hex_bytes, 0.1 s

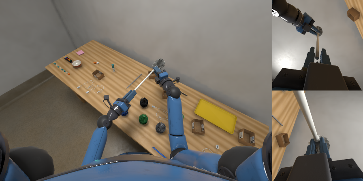R 134 527 542, -31 13 94, -16 -98 8, 15. L -21 538 360, 61 -4 79, -58 65 48, 20. Base. Head 0 55. Camera 1716, 0 82 57, 100 0 0

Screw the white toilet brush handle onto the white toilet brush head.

800800800800800800FFF7FD7FE802800800800FFF800800800800800
